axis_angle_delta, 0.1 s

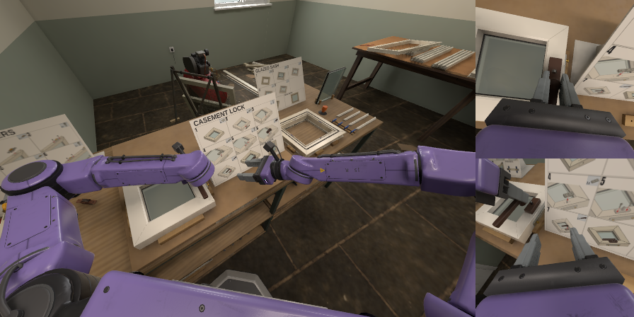R 486 31 1013, 27 81 -53, 95 -31 0, 59. L 452 227 998, 45 37 -82, 63 -77 0, 23. Base. Head 8 49. Camera 128 10 1495, 65 9 -76, 14 -99 0

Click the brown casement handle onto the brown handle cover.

right position: 0.0 0.1 0.0
left position: -0.2 -0.1 -0.7; rotation: -0.14 0.56 0.82 0.8; gripper: 0.0
base: 0.0 0.0 0.0
head: 0.2 0.0
